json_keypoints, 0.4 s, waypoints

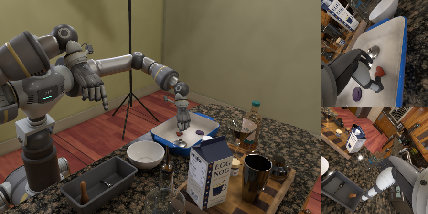R 600 -72 361, 0 0 -100, 100 0 0, 61, tips 13 -11 103, 13 89 104, 5 36 63, -9 34 55, -18 33 51. L 579 430 26, 1 0 -100, -68 74 -1, 28, tips 13 -11 90, 13 -67 91, 5 -36 62, -8 -34 56, -18 -33 50. Camera 1203 -535 718, -55 71 -44, 78 62 3
{"right": {"points": [600.2, -72.2, 481.4, 559.8, -72.2, 361.4, 640.5, -72.1, 361.4], "thumb": [12.7, -10.6, 103.2], "index": [12.9, 88.8, 103.9], "middle": [5.0, 36.5, 62.7], "ring": [-8.6, 34.1, 55.4], "little": [-18.3, 32.6, 50.6]}, "left": {"points": [578.4, 429.8, 146.2, 562.9, 447.3, 26.1, 595.4, 412.1, 26.3], "thumb": [13.3, -11.4, 90.5], "index": [13.2, -67.4, 91.4], "middle": [5.1, -36.4, 62.3], "ring": [-8.4, -34.0, 56.0], "little": [-17.8, -33.0, 50.4]}}

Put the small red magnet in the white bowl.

{"right": {"points": [600.4, -72.2, 481.5, 560.0, -72.2, 361.5, 640.8, -72.2, 361.5], "thumb": [12.5, -10.3, 103.3], "index": [12.8, 88.9, 104.2], "middle": [4.8, 36.4, 63.0], "ring": [-8.6, 34.2, 55.3], "little": [-18.1, 32.5, 50.8]}, "left": {"points": [577.2, 430.4, 122.0, 561.8, 448.0, 1.9, 594.3, 412.7, 2.1], "thumb": [13.1, -11.1, 91.0], "index": [13.2, -67.4, 91.3], "middle": [5.1, -36.4, 61.7], "ring": [-8.4, -34.0, 56.3], "little": [-17.2, -32.5, 49.9]}}
